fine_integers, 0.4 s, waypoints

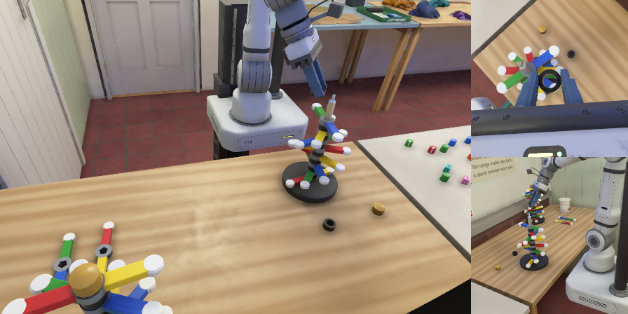R 438 10 1222, 35 41 -84, 76 -65 1, 31. Base. Camera 983 -379 1522, -73 26 -63, 30 95 5
43819,1015,122210,-25508,-11866,-7505,3088,0,0,0

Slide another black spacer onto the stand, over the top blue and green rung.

42055,6798,121610,-25313,-11937,-7512,2610,-5,1,-1
